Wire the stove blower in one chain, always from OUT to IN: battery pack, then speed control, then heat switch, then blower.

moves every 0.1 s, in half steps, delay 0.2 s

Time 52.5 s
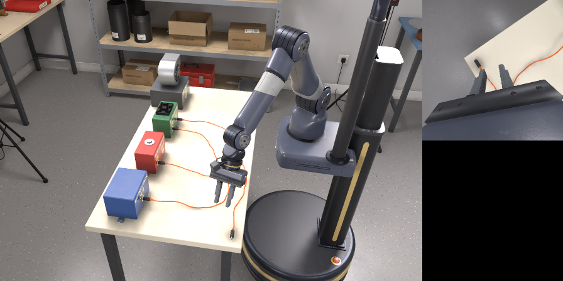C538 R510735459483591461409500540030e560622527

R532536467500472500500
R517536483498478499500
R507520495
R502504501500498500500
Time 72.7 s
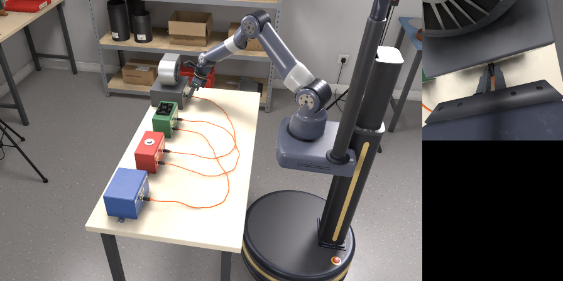C538 R470750656461592506516500599011e542639614

hold
R490500502
R496500502
R501500498
R507498498
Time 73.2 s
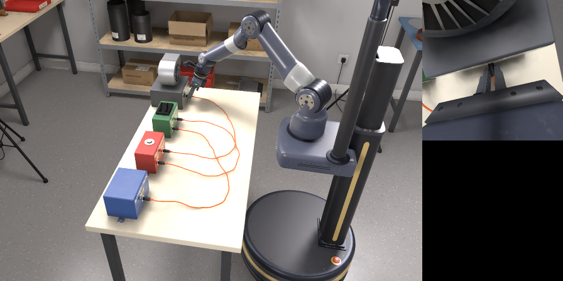C538 R470750656461592506516500599011e542639614

R507498498
hold
hold
R503498500500500500500
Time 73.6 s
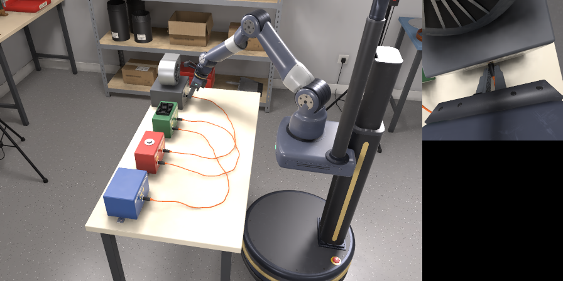C538 R470750656459591507516500599011e543639614

hold
hold
hold
R503498500
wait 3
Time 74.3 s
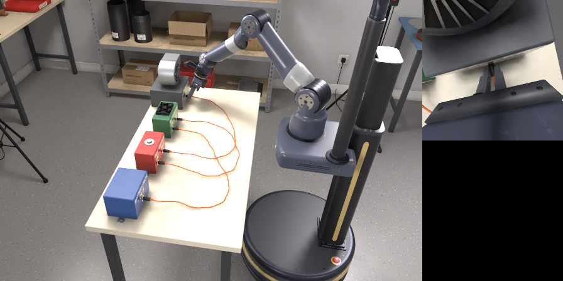C538 R470750656459591507516500599011e543639614

R503498500500500500519
hold
hold
hold
R504492498
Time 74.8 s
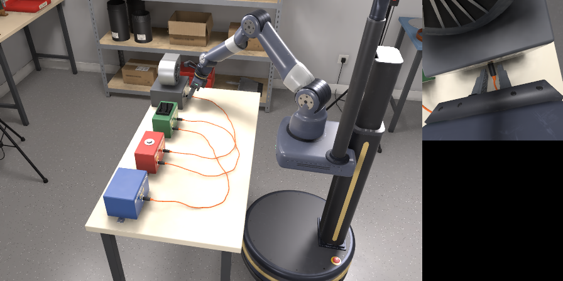C538 R470750656459591506516500599029e543639614

R515472498
R529448494500500500530
R541430493
R550424491
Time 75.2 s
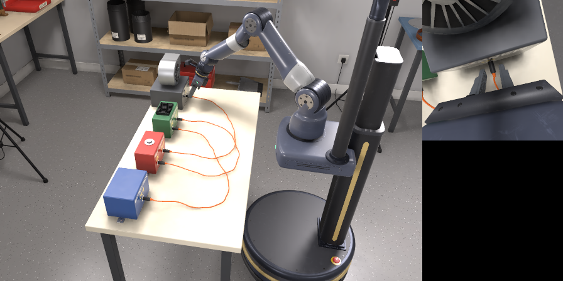C538 R472746656459591506516500599030e544637613

R560424489
R566428488
R567436487
R563444489
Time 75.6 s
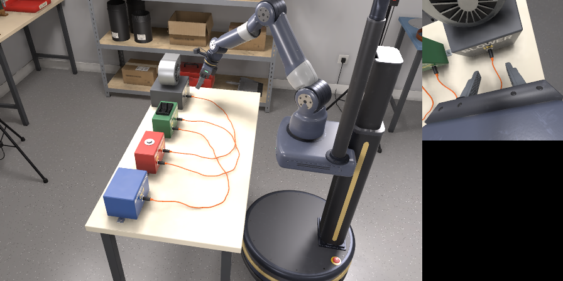C538 R484730654459591507516500599060e555624608

R553456491
R538468493
R521482494
R507494498
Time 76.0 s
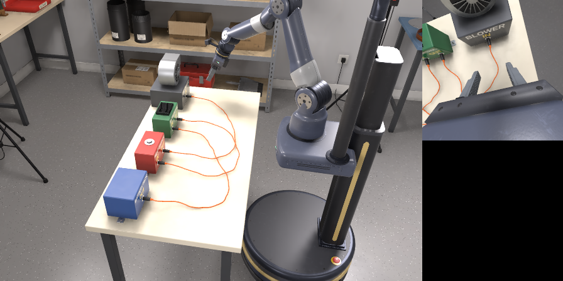C538 R496719652459591507516500599060e567615601

hold
hold
hold
hold
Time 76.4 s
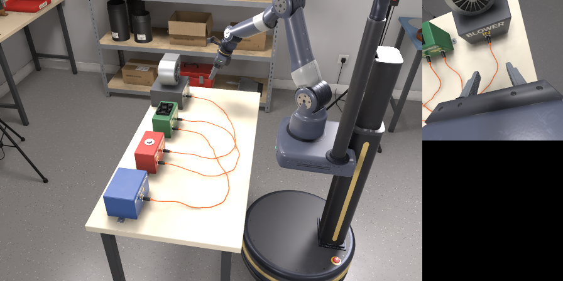C538 R498717652459591506516500599060e569613599

hold
hold
hold
hold
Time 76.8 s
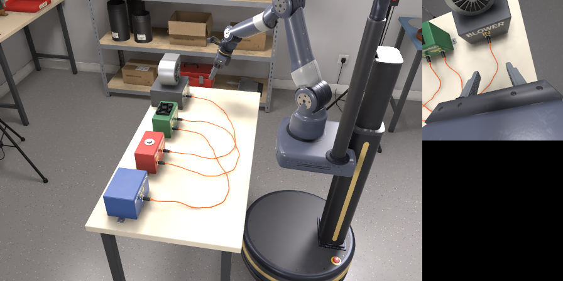C538 R498717652459591506516500599060e569613599

hold
hold
hold
hold
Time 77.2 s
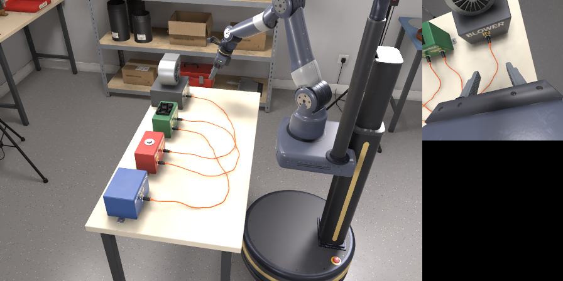C538 R498717652459591506516500599060e569613599

done
